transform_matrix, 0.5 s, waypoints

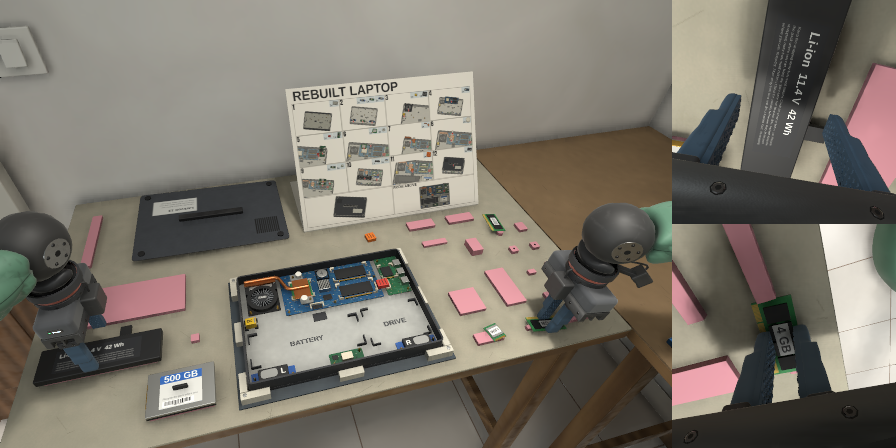R 621 -228 18, 3 13 -99, -100 8 -2, 17. L 743 520 55, 0 0 -100, 100 -1 0, 69. Camera 286 254 635, 72 -20 -66, -26 -97 1
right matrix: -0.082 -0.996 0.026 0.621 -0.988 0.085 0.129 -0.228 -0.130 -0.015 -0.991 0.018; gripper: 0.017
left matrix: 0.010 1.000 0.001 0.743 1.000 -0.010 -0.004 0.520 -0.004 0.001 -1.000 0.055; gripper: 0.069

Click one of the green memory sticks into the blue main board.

right matrix: -0.374 -0.925 0.059 0.627 -0.920 0.379 0.104 -0.220 -0.118 -0.015 -0.993 0.050; gripper: 0.009
left matrix: 0.010 1.000 0.000 0.743 1.000 -0.010 -0.004 0.520 -0.004 0.001 -1.000 0.055
